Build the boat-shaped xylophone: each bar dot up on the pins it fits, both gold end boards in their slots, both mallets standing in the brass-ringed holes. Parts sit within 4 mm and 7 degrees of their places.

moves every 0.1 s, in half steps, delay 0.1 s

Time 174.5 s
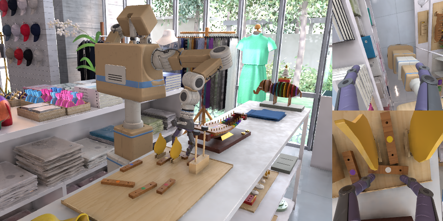C514 R518616528487598488433500574057t500462646i500536646e563518565 L466560755500600500572500431126t500575646i500426647e414485768

R491440495t500477500i500526500
R486428491t500484500
R483436489
R482458488
R486508489
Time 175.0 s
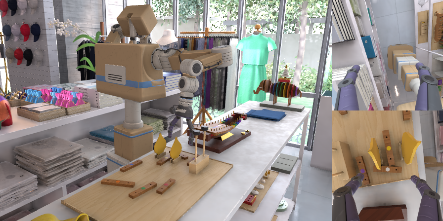C514 R516601527487598488433500574111t500436647i500563647e564516566 L466560755500600500572500431126t500575646i500426647e414485768

R492550494
R497558497
R499540502
R497518500
R497504500
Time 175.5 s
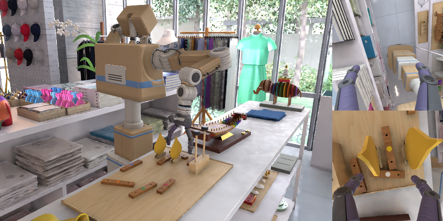C514 R515611525487598488433500574112t500436647i500564647e562518563 L466560755500600500572500431126t500575646i500426647e414485768

hold
hold
R497506500
R497516500
R497524500
R499524502
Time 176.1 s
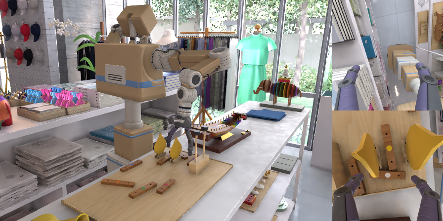C514 R515613525487598488433500574112t500436647i500564647e561519562 L466560755500600500572500431126t500575646i500426647e414485768

R497520500
R497514500
R497506500
Rt500500499
R497502500
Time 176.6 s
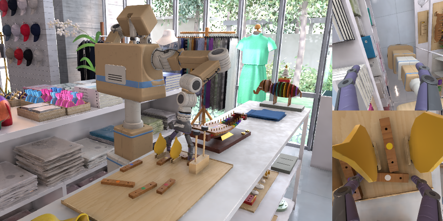C514 R515618526487598488433500574112t500435647i500564646e560520561 L466560755500600500572500431126t500575646i500426647e414485768

hold
Rt500505500i500494500
hold
Rt500506501
Ri500492501
Ri500492501
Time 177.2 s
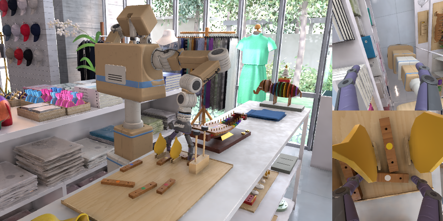C514 R515618526487598488433500574110t500437645i500563645e560520561 L465560755500600500572500431126t500575646i500426647e414485768

Ri500492501
Rt500500501i500491501
hold
Ri500491501
Ri500491501
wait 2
Ri500492501
Ri500492501
hold
Rt500505501i500491502
Rt500511501i500483502
Rt500517501i500474501
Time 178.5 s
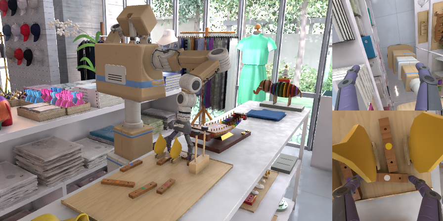C514 R515618526487598488433500574104t500437646i500557646e560520561 L465560755500600500572500431126t500575646i500426647e414485768

R500500497t500516501i500474500
R500486500t500514500i500476499
R498468499i500476499
R498452499t500515501i500478499
R497446500
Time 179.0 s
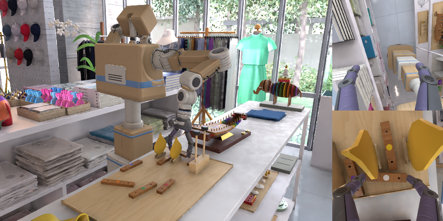C514 R515615526487598488433500574092t500442646i500551647e561519562 L466559755500600500572500431126t500575646i500426647e414485768

R496444502
R497444500
R498444499
R502442501
R521438507e514468527
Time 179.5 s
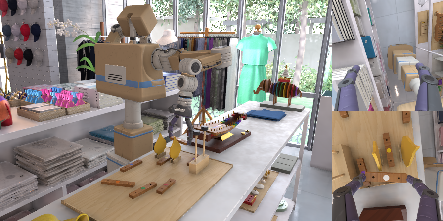C514 R515599526487598488433500574092t500442646i500551647e563516565 L466560755500600500572500431126t500575646i500426647e414485768

R545434514e522442549
R576452524
R595474529500498500500
R607486534500496500500
R607488540
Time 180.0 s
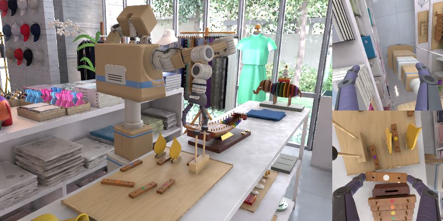C514 R531588530487598488433501574092t500442646i500551647e569505580 L465560755500600500572500431126t500575646i500426647e414485768

R605490543501496498500
R601492547501496498500
R600492554501496498500
R592494561500496500500
R588496570
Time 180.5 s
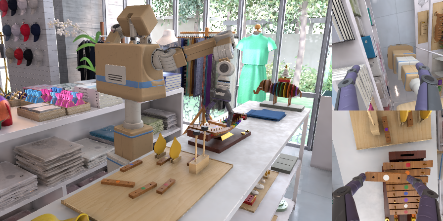C514 R559586542488598487430500572092t500442646i500551647e574499601 L466560755500600500572500431126t500575646i500426647e414485768

R586496579501496498500
R575494585501496498500
R567494592501496498500
R559496598501496498500
R552496603501496498500
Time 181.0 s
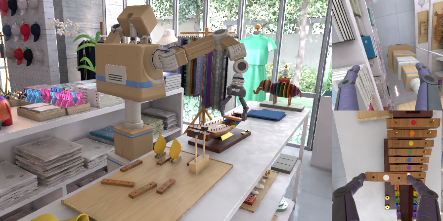C514 R583586566488598487428500569092t500442646i500551647e572497620 L466560755500600500572500431126t500575646i500426647e414485768

R544496604
R539494607501496498500
R533494608
R530496608500496500500
R525500601
